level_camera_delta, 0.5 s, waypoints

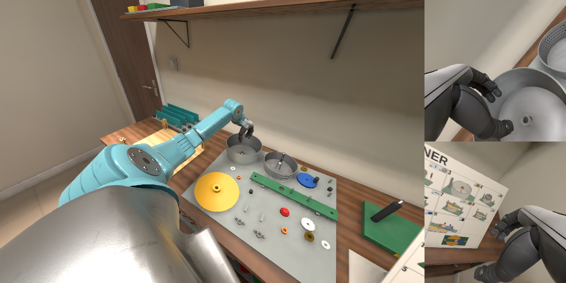R 518 294 -237, 0 100 0, 96 0 29, 60, tips 15 9 125, 24 84 126, 6 84 125. L 173 449 613, 0 100 0, -74 0 -67, 44, tips 15 -17 124, 24 -76 125, 6 -76 125. Base. Head 58 38. Camera 577, 0 61 79, 100 0 0

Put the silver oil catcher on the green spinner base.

R500500499500500500499t500500500i500500500m500500500 L501535499500500500501t500500500i500499500m500500501 B500500500 E499500
